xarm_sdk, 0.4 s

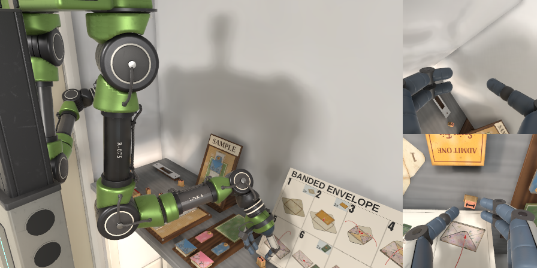R 365 -428 56, 12 -4 -99, 3 100 -4, 33, tips 0 -26 146, 12 24 147, -12 24 147. L 473 363 378, 93 11 -35, 34 -63 70, 48, tips 0 33 129, 12 -32 131, -12 -32 131. Base. Camera -319 -789 727, 70 62 -36, 66 -75 0
right.set_servo_cartesian([365.2, -428.0, 55.6, -177.8, 6.8, 178.6])
right.set_gripper_position(222)
right.move_thumb(0.0, -25.7, 145.6)
right.move_index(11.5, 24.3, 146.5)
right.move_middle(-11.5, 24.4, 146.8)
left.set_servo_cartesian([473.4, 363.1, 377.9, 116.6, -38.3, 79.4])
left.set_gripper_position(321)
left.move_thumb(0.0, 32.8, 129.4)
left.move_index(11.5, -31.9, 130.6)
left.move_middle(-11.5, -31.9, 130.6)
base.move(0.0, 0.0, 0.0)

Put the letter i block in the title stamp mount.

right.set_servo_cartesian([365.7, -428.7, 45.6, -177.8, 6.8, 178.6])
right.set_gripper_position(216)
right.move_thumb(0.0, -24.7, 145.6)
right.move_index(11.5, 24.2, 146.5)
right.move_middle(-11.5, 23.4, 146.8)
left.set_servo_cartesian([473.3, 363.2, 377.9, 116.6, -38.2, 79.4])
left.set_gripper_position(322)
left.move_thumb(0.0, 32.4, 129.1)
left.move_index(11.5, -31.3, 130.3)
left.move_middle(-11.5, -31.3, 130.3)
base.move(0.1, 0.1, 0.0)
